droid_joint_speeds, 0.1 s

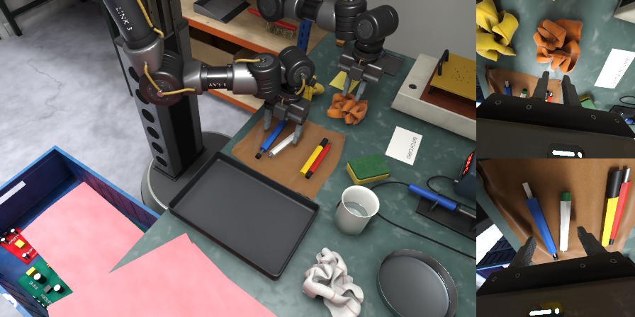R joints 8 -4 -36 89 -17 -102 -37, 379 -41 44, 0 -11 -99, 100 0 0, 82. L joints 15 -6 -11 90 -10 -107 -69, 495 141 109, 0 0 -100, 100 -1 0, 27. Torso joints 865. Base. Camera 637 -634 741, -35 51 -79, 83 56 0

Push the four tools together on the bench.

[-0.01, 0.02, -0.04, -0.03, 0.01, 0.06, 0.04, 0.26, 0.00, 0.00, 0.00, 0.00, 0.00, 0.00, 0.00, 0.75, 0.000, 0.000, 0.000, 0.00]
